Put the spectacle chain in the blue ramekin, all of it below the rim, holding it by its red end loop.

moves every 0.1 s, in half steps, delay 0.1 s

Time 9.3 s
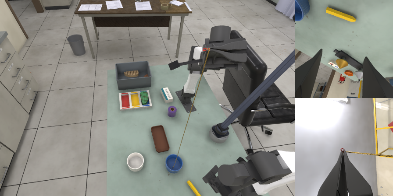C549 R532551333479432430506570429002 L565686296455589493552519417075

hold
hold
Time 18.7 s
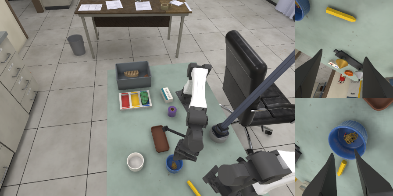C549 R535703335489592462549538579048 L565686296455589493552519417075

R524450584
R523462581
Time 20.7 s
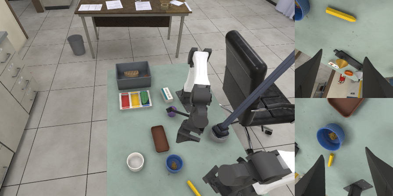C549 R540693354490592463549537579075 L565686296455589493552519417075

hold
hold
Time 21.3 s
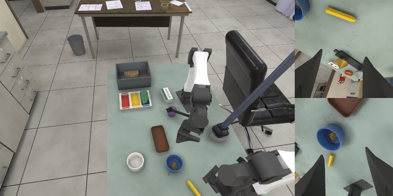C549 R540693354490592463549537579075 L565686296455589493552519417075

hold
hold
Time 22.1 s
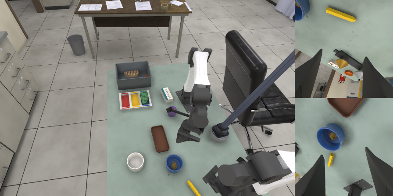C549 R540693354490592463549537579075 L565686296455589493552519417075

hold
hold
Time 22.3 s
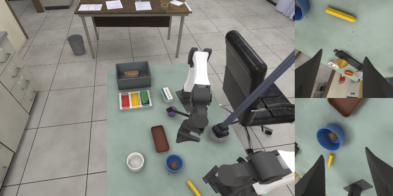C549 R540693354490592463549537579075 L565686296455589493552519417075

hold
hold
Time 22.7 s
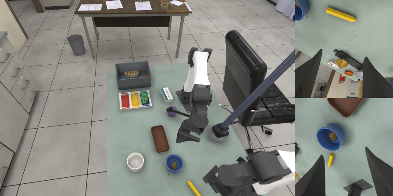C549 R540693354490592463549537579075 L565686296455589493552519417075

hold
hold
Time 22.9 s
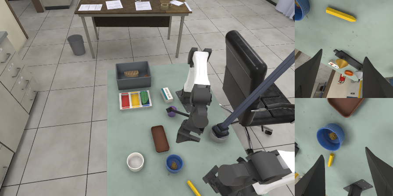C549 R540693354490592463549537579075 L565686296455589493552519417075

hold
hold
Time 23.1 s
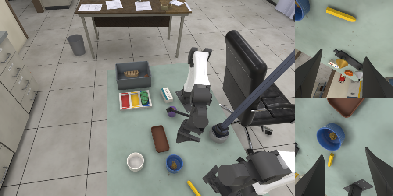C549 R540693354490592463549537579075 L565686296455589493552519417075

hold
hold
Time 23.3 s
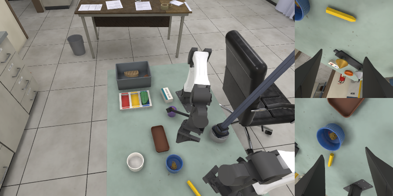C549 R540693354490592463549537579075 L565686296455589493552519417075

hold
hold
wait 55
done
